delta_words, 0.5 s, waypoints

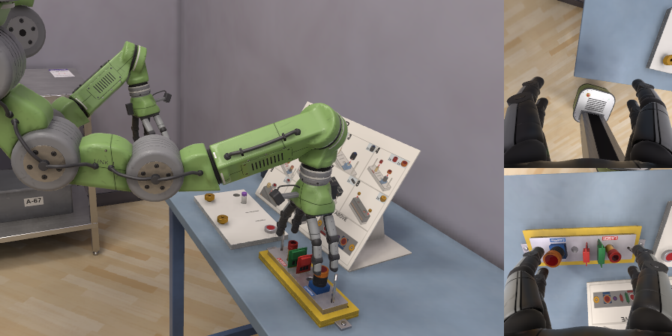R 140 512 854, -1 100 1, -43 -1 90, 126, tips 19 -74 147, 18 74 147, -18 74 146, -18 -75 146. L -261 491 1345, 21 98 -3, 57 -15 -81, 126, tips 18 74 147, 18 -74 147, -18 -74 147, -18 74 147. Base. Camera 598, 2 38 93, 100 -6 0

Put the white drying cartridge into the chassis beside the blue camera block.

R left 5 up 30 away 20 close 23t500515500i500485501m500484501r500516501 L right 0 tipaway 0 B500500500
